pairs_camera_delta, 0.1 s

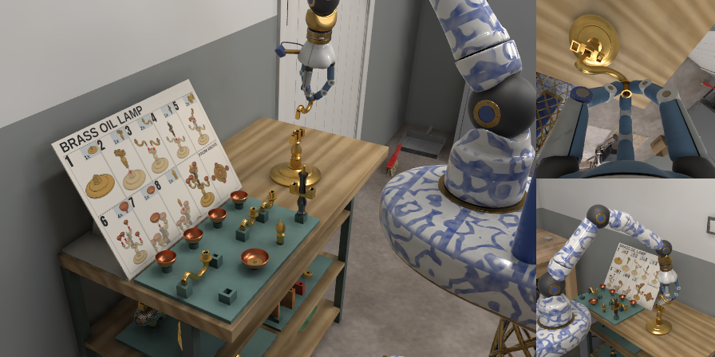R 113 -218 1399, -5 78 62, 49 -52 70, 10, tips 0 -12 146, 12 7 147, -11 6 147. Base. Camera 712, 1 -87 -49

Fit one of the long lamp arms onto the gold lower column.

position x=+8 y=+3 z=+23 rotation rx=-3.2 ry=+1.7 rz=-2.6 grip=-10 thumb thumb_x=+0 thumb_y=+15 thumb_z=-8 index index_x=-24 index_y=-12 index_z=-17 middle middle_x=+24 middle_y=-11 middle_z=-16 | base forward=+0 left=+0 turn_left=+0.0
